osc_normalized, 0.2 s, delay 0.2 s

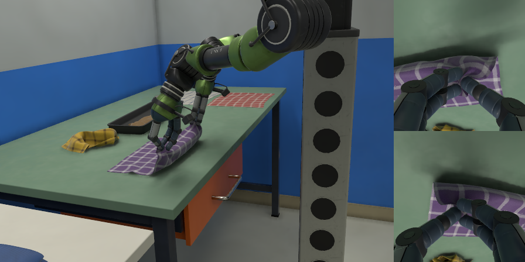R 280 -110 882, 26 18 -95, -28 95 11, 0, tips 0 -6 145, 12 6 147, -12 6 147. L 304 125 876, 22 -23 -95, 49 87 -9, 0, tips 0 11 145, 12 -4 147, -12 -4 146. Base. Camera -69 1060 1204, 27 -92 -28, -96 -27 -5

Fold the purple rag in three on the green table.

[0.019, -0.001, -0.020, -0.014, 0.014, 0.000, 1.00, 0.000, 0.000, 0.000, 0.000, 0.000, 0.000, 0.000, 0.000, 0.000, 0.013, 0.000, -0.021, 0.014, 0.028, 0.000, 0.99, 0.000, 0.000, 0.000, 0.000, 0.000, 0.000, 0.000, 0.000, 0.000, 0.000, 0.000, 0.000]
